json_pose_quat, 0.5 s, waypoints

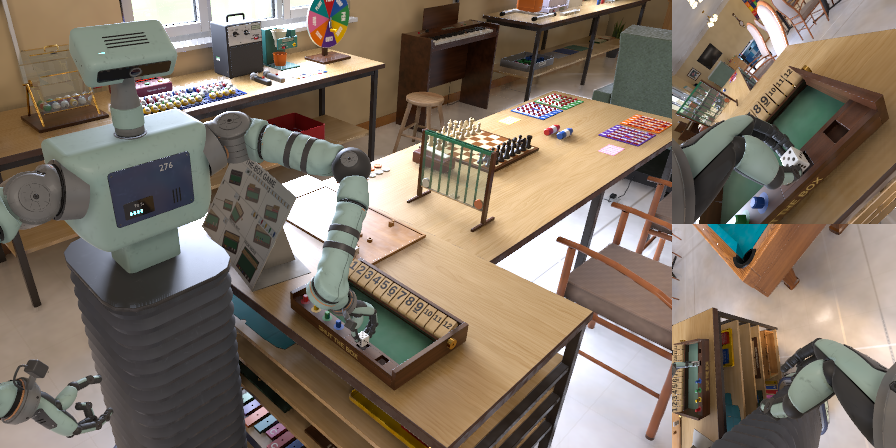R 420 -294 261, -33 91 -27, 53 -6 -85, 28, tips 13 11 104, 13 67 105, 5 37 62. L 452 289 74, 0 0 -100, -5 -100 0, 20, tips 13 -23 104, 20 -55 105, 5 -55 106. Base. Camera 1163 -469 973, -63 59 -50, 68 73 1
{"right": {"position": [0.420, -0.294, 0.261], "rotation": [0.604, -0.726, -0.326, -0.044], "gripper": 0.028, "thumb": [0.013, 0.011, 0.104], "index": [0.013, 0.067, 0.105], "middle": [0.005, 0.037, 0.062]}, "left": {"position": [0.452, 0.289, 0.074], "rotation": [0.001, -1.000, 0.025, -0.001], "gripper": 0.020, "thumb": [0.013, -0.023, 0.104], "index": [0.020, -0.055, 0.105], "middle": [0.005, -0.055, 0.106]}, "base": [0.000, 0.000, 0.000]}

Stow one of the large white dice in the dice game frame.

{"right": {"gripper": 0.029, "middle": [0.005, 0.037, 0.063]}, "left": {"position": [0.451, 0.290, 0.073], "rotation": [0.001, -1.000, 0.024, -0.002], "gripper": 0.005, "thumb": [0.013, -0.032, 0.102], "index": [0.019, -0.050, 0.104], "middle": [0.005, -0.050, 0.104]}}
